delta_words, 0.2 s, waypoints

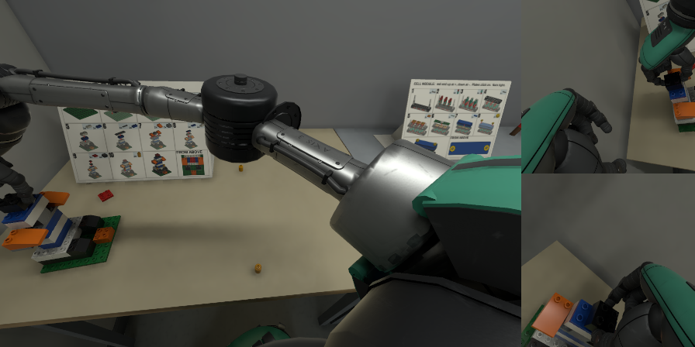R -447 314 231, 1 100 0, -97 1 -22, 15, tips 15 26 124, 15 66 125, 7 45 62, -10 43 56, -22 42 51. L -478 192 70, 1 100 0, 63 -1 -78, 21, tips 15 -21 124, 15 -72 125, 7 -43 74, -10 -40 66, -22 -39 60. Base. Head -34 40. Camera 489, 3 69 72, 100 -5 0

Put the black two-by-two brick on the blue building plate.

R right 1 down 3 tipaway 0 close 14t503525492i504476492m500500500r500499500l501499501 L right 1 up 1 away 1 tipaway 0 open 1t500500500i500500500m500500500r500499499l500501499 B500500500 E501500
